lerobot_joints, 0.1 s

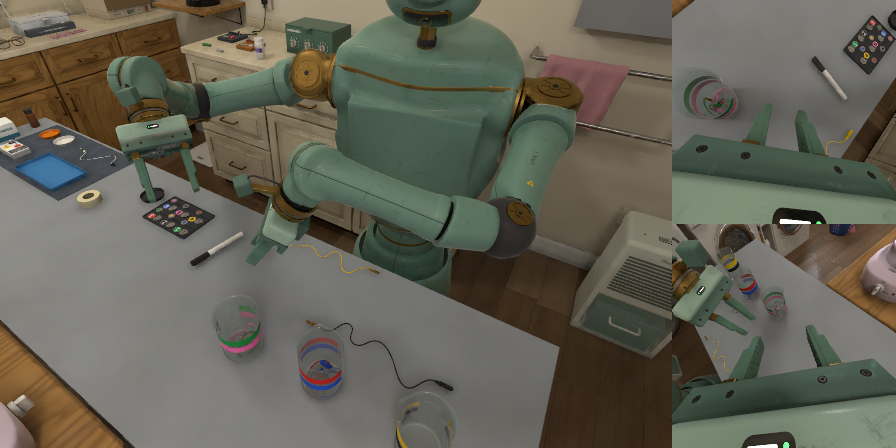R joints 40 71 -1 115 -105 87 -44, 519 -325 218, 51 58 -64, 75 -66 0, 60. L joints 90 -2 -72 84 -137 87 -14, 510 -183 120, 16 -54 -83, -95 -32 3, 34. Torso joints 209. Camera 905 130 593, -70 -28 -65, -38 93 0
{"right_j1.pos": 40.3, "right_j2.pos": 70.5, "right_j3.pos": -0.7, "right_j4.pos": 114.9, "right_j5.pos": -104.8, "right_j6.pos": 87.0, "right_j7.pos": -44.3, "right_grip.pos": 54, "left_j1.pos": 90.0, "left_j2.pos": -2.4, "left_j3.pos": -71.8, "left_j4.pos": 84.4, "left_j5.pos": -136.9, "left_j6.pos": 86.7, "left_j7.pos": -14.0, "left_grip.pos": 31, "t1.pos": 209.0}

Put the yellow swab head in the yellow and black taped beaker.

{"right_j1.pos": 40.3, "right_j2.pos": 70.6, "right_j3.pos": -0.6, "right_j4.pos": 115.0, "right_j5.pos": -104.8, "right_j6.pos": 87.0, "right_j7.pos": -44.2, "right_grip.pos": 54, "left_j1.pos": 85.7, "left_j2.pos": -2.0, "left_j3.pos": -73.1, "left_j4.pos": 90.9, "left_j5.pos": -137.3, "left_j6.pos": 83.7, "left_j7.pos": -14.5, "left_grip.pos": 31, "t1.pos": 209.0}
